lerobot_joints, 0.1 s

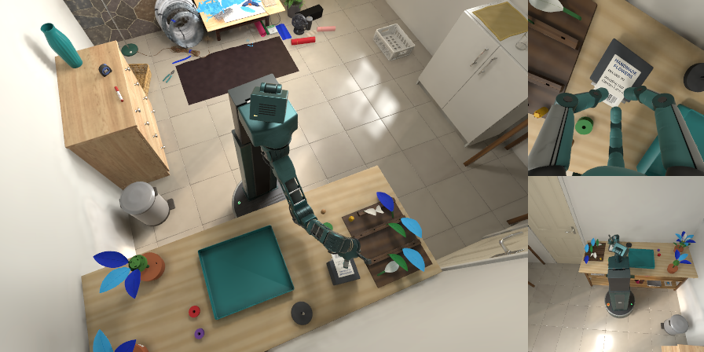R joints -3 48 95 43 -112 124, 611 97 165, 26 2 -97, -14 -99 -6, 28, tips 0 -22 152, 20 11 152, -20 11 153. Torso joints 556. Base. Camera 614 -299 1478, -37 17 -92, 43 90 -1
{"j1.pos": -2.8, "j2.pos": 47.8, "j3.pos": 95.1, "j4.pos": 43.1, "j5.pos": -111.6, "j6.pos": 123.8, "grip.pos": 19, "thumb_x.pos": 0.0, "thumb_y.pos": -22.1, "thumb_z.pos": 152.3, "index_x.pos": 19.5, "index_y.pos": 11.3, "index_z.pos": 152.2, "middle_x.pos": -19.6, "middle_y.pos": 11.3, "middle_z.pos": 152.6, "t1.pos": 555.5, "forward.pos": 0.0, "left.pos": 0.0, "turn_left.pos": 0.0}

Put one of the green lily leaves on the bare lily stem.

{"j1.pos": -9.6, "j2.pos": 48.3, "j3.pos": 94.9, "j4.pos": 41.8, "j5.pos": -110.9, "j6.pos": 128.8, "grip.pos": 19, "thumb_x.pos": 0.0, "thumb_y.pos": -21.6, "thumb_z.pos": 152.2, "index_x.pos": 19.3, "index_y.pos": 11.3, "index_z.pos": 152.2, "middle_x.pos": -19.1, "middle_y.pos": 11.0, "middle_z.pos": 152.3, "t1.pos": 555.5, "forward.pos": 0.1, "left.pos": 0.0, "turn_left.pos": 0.0}
